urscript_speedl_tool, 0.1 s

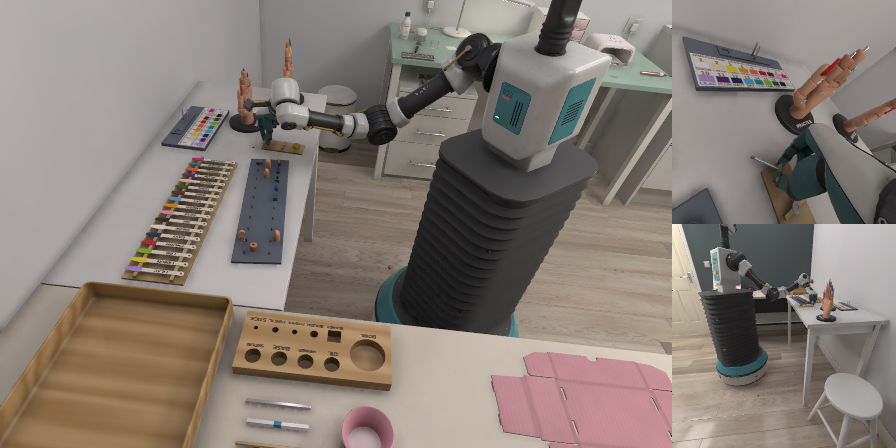R -165 709 1182, -2 100 -1, -51 0 86, 2, tips 15 35 124, 16 58 125, 7 45 64, -10 42 57, -22 42 51. Base. Camera 1516, 6 66 75, 100 -8 0

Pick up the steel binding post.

speedl(in_tool([0.001, 0.000, -0.064, 0.00, 0.00, 0.00]), a=5)
rq_move(255)
set_thumb([0.000, 0.000, 0.000])
set_index([0.000, 0.000, 0.000])
set_middle([0.000, 0.000, 0.000])
set_ring([0.001, 0.016, -0.006])
set_little([0.000, 0.000, 0.000])
set_base([0.000, 0.000, 0.00])
